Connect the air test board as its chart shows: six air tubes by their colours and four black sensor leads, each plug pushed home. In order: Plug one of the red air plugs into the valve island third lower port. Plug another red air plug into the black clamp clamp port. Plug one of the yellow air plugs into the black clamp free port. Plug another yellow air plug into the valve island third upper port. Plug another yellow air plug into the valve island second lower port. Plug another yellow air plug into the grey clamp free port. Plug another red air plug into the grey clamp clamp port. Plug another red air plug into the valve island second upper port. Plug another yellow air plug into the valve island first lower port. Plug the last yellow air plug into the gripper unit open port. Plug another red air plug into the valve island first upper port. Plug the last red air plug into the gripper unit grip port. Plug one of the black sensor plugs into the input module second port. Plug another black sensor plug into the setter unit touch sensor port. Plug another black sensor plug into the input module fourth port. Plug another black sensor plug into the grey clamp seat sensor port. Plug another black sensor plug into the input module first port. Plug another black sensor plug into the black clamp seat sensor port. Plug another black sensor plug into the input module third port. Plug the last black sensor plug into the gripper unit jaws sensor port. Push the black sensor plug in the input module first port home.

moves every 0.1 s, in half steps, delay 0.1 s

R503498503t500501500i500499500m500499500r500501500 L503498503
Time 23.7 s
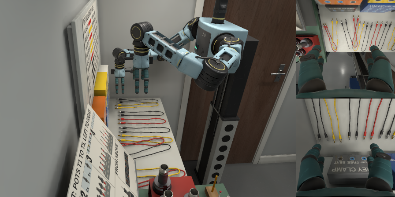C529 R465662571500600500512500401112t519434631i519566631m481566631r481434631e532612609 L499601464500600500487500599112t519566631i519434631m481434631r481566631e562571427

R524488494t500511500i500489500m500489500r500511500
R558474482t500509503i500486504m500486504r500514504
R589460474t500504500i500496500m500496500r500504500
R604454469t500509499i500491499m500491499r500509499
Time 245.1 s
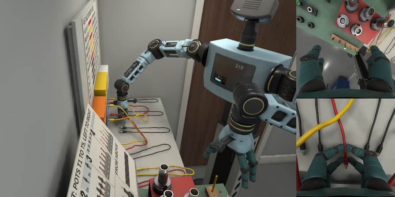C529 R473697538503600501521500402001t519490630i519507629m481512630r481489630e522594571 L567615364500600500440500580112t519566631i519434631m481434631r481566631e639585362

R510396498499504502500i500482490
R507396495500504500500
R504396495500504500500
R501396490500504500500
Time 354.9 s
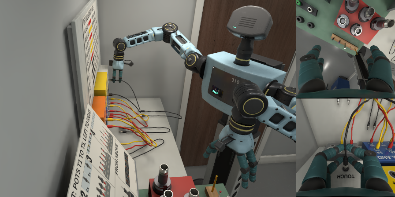C529 R462643559492600499511500401000t519491630i519507629m481512631r481488631e538574580 L567615364500600500440500580112t519566631i519434631m481434631r481566631e636593362

R496500499
hold
hold
R500498500
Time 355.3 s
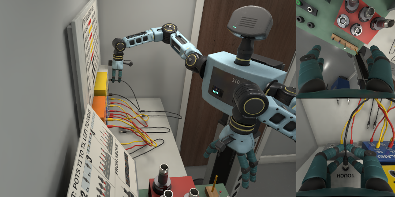C529 R461644558492600499511500401000t519491630i519507629m481512631r481488631e538574580 L567615364500600500440500580112t519566631i519434631m481434631r481566631e636593362

hold
R500498500t500510495i500484491m500478489r500522489
R497500500t500513494i500481490m500475487r500525487
R496500499i500480489m500474486r500526486
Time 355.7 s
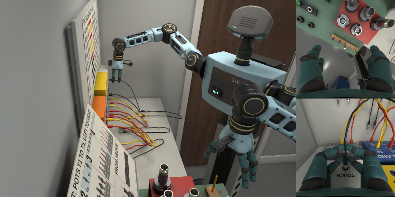C529 R461643558492600499511500401000t519491629i519507629m481512631r481488631e538574580 L567615364500600500440500580112t519566631i519434631m481434631r481566631e636593362

R493500499
R489500498
R486500498
R483500498
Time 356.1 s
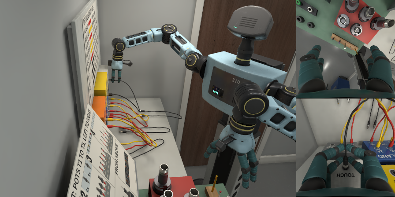C529 R460644558492600499511500401000t519491629i519507629m481511631r481488631e537575580 L567615364500600500440500580112t519566631i519434631m481434631r481566631e636593362

R480500498
R479500497
R481500497
R480500498
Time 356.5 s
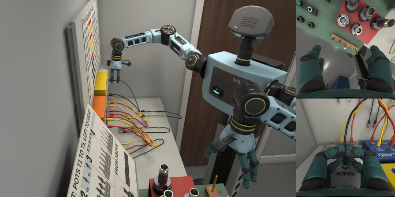C529 R459644558492600499511500401000t519491629i519507629m481511631r481488631e535577580 L567615364500600500440500580112t519566631i519434631m481434631r481566631e636593362

hold
hold
hold
hold
R490498499t500512494i500481489m500476487r500525487
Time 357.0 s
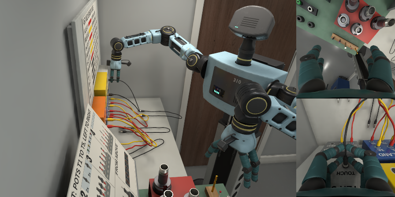C529 R459643558492600499511500401000t519491629i519507629m481511631r481488631e534578580 L568615364500600500440500580112t519566631i519434631m481434631r481566631e636593362

R499496502t500505497i500490494m500485492r500516492
R500496500500500500500t500494500i500505500m500500498r500501498
R500494500t500489502i500513502m500509500r500492500
R507484501t500488502i500515502m500510500r500491500
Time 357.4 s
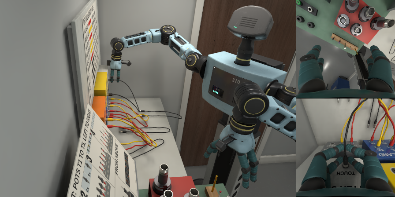C529 R458643558492600499511500401007t519487629i519510629m481513630r481486631e535576580 L567615364500600500440500580112t519566631i519434631m481434631r481566631e636593362

R524472503i500513502m500510501r500492500
R559458506i500506501m500504500r500496500
R591452508498500499500t500499500i500501500m500501500r500499500
R620464509498500496500t500501500i500499500m500499500
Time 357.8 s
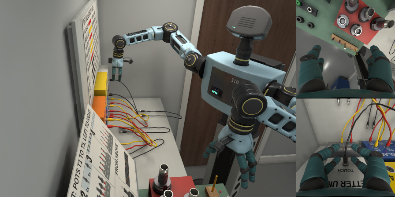C529 R466637559492600499511500401027t519479631i519522631m481521631r481479631e543570581 L566615364500600500440500580112t519566631i519434631m481434631r481566631e636593362

R635484507501500493500
R641518503501500490500e600456505
R635548498501500487500e584466499
R622574498499500486500
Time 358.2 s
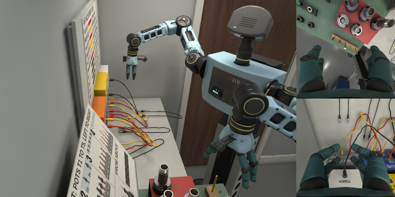C529 R488639560495600500511500401025t519480631i519521631m481521631r481479631e561562583 L567615364500600500440500580112t519566631i519434631m481434631r481566631e636593362

R606588494501500487500
R586600496499500489500
R566604494499500492500
R545604497
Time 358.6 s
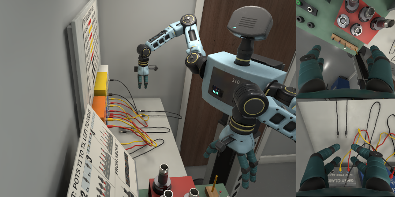C529 R504655559502600500511500401025t519480631i519521631m481521631r481479631e564561583 L567615364500600500440500580112t519566631i519434631m481434631r481566631e636593362

R530602497500500497500
R518600500
R514598499501500498500
R511598499
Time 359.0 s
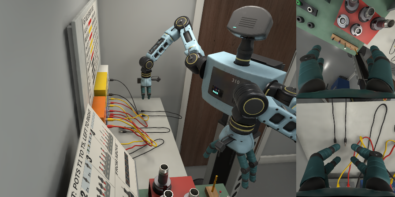C529 R508673559503600500511499401025t519480631i519520631m481521631r481479631e555565584 L567615364500600500440500580112t519566631i519434631m481434631r481566631e636593362

R510598498
R508598499500500500500
R510592501
R508564499
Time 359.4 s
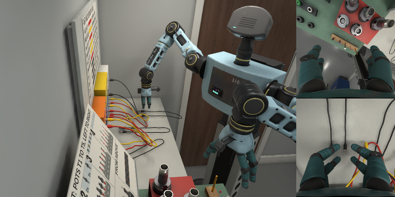C529 R509689559504600500511499401025t519480631i519520631m481521631r481479631e547571584 L567615364500600500440500580112t519566631i519434631m481434631r481566631e636593362

hold
R503508500
hold
hold
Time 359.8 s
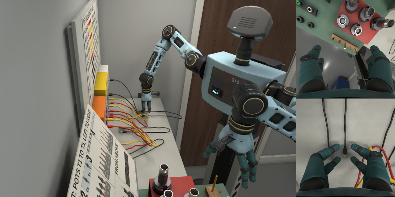C529 R509695559504600500511499401025t519480631i519520631m481521631r481479631e542576584 L567615364500600500440500580112t519566631i519434631m481434631r481566631e636593362

hold
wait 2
R499498502
hold
hold
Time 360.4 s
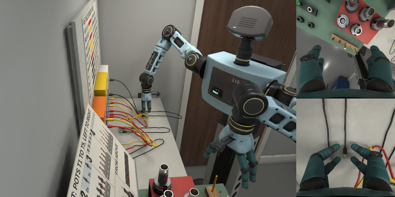C529 R509695559504600500511500401025t519480631i519520631m481521631r481479631e542576584 L567615364500600500440500580112t519566631i519434631m481434631r481566631e636593362

hold
R503522500
R504542501
R505552504
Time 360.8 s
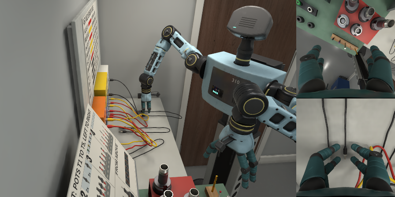C529 R509698559504600500511500401025t519480631i519520631m481521631r481479631e540579584 L567615364500600500440500580112t519566631i519434631m481434631r481566631e636593362

R505548504500502500500
R506542502
R506536500
R503524500
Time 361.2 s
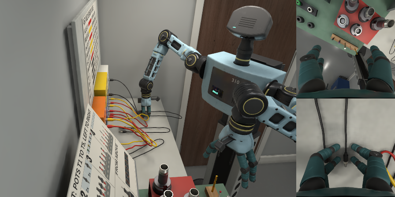C529 R509705559504600500510499401025t519480631i519520631m481520631r481479630e537584583 L567615364500600500440500580112t519566631i519434631m481434631r481566631e636593362

hold
hold
Rm500501501r500501501
hold
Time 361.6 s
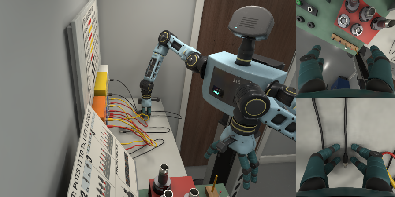C529 R509706559503600500510500401025t519480631i519520631m481520630r481479630e537584583 L567616363500600500440500580112t519566631i519434631m481434631r481566631e636593362

hold
Rt500504500i500496500m500491501r500510501
hold
Rt500504500i500496500
Rt500504500i500496500m500495500r500506500
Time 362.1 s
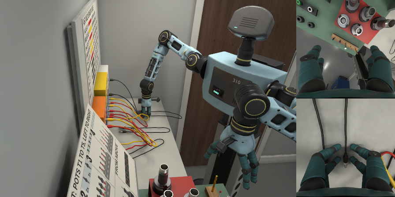C529 R509705559502600501510500401018t519483631i519518631m481516631r481480632e537584583 L567616363500600500440500580112t519566631i519434631m481434631r481566631e636593362

Rt500504500i500496500m500496499r500507499
Rt500504500i500496500m500497500
Rt500503500i500496500
Rr500506500
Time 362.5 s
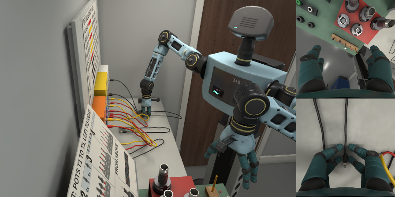C529 R509705559502600501510501400010t519487631i519514631m481513631r481481631e537584583 L567615363500600500440500580112t519566631i519434631m481434631r481566631e636593362

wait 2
R503514500t500502500i500497499m500496499r500505499
R503510500t500507498i500490496m500489496r500512496
R503504500t500509496i500486494m500485494r500517494
R503498497t500511495i500484492m500483492r500521492
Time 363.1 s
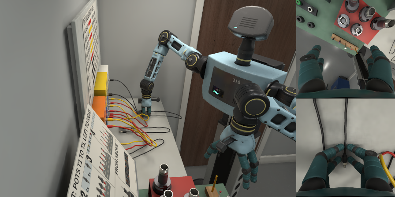C529 R509705559502600501510501400002t519491631i519509630m481510630r481482631e537584583 L567615363500600500440500580112t519566631i519434631m481434631r481566631e636593362

R503486497i500484492m500483492r500520492
R504470498
R503466500t500510495
R503476500
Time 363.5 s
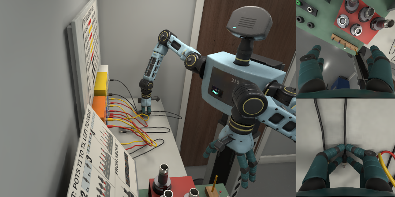C529 R509704559504600500510500401000t519492630i519507629m481509630r481485630e538582583 L566615364500600500440500580112t519566631i519434631m481434631r481566631e636593362

Rr500519492
hold
hold
hold
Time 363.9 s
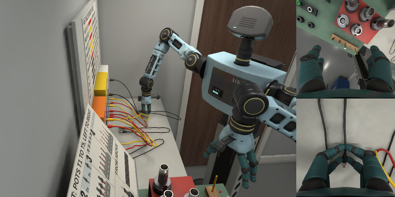C529 R509701559504600500510500401000t519492630i519507629m481509630r481485630e539580583 L567615364500600500440500580112t519566631i519434631m481434631r481566631e636593362

hold
R508458497500510500500i500486493m500484492r500518493
R514414493499522502500t500509496i500487494m500485493r500516494
R518384489500530503500t500508496i500488494m500486493r500515494
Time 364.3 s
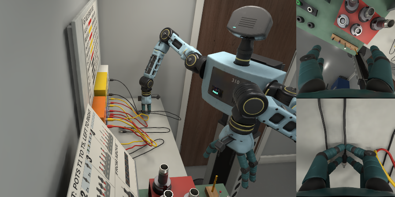C529 R510699559504600500509499400000t519492630i519507629m481509630r481485630e540579583 L567615364500600500440500580112t519566631i519434631m481434631r481566631e636593362

R519374482500532503500t500508497i500489495m500487494e582422497
R515370468500532500500t500507497r500514494
R507368453500530500500r500514495
R493368438500528500500i500490496m500488495
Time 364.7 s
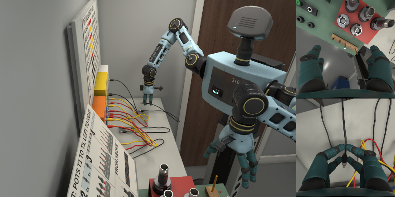C529 R512675555502600500488500401000t519492630i519507629m481509630r481485631e556563582 L567615364500600500440500580112t519566631i519434631m481434631r481566631e636593362

R478370428500522500500r500513495
R458374423499508502500
R441380425499496502500
R423392430497482500500
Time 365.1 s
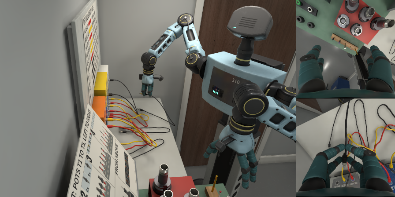C529 R508656545501600500477501403000t519492630i519506630m481509631r481485631e561560581 L567615364500600500440500580112t519566631i519434631m481434631r481566631e636593362

R411406438497472500500
R402428448499464502500
R401448458499460502500
R402468470499460502500
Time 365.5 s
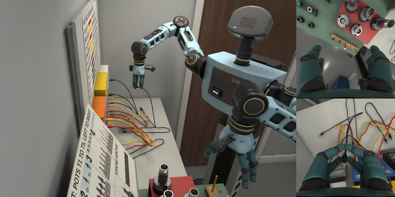C529 R494639534501600500491500400000t519492630i519506630m481509630r481485631e550565581 L567615364500600500440500580112t519566631i519434631m481434631r481566631e636593362

R406482476499462504500e417558483
R417494483499470504500e426558481
R430500489500480503500e439554481
R443504492
